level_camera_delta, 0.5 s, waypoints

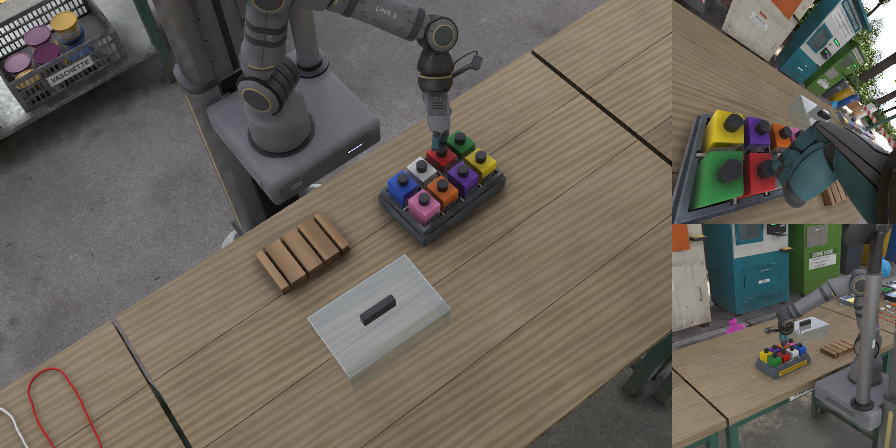R 87 1167 873, 0 100 0, -9 -1 -100, 0, tips 18 37 67, 14 41 105, 5 37 63. Base. Camera 1285, -9 85 51, 99 10 0

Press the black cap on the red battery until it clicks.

R497521503501501500500t500500500i500500500m500500500 B500500500
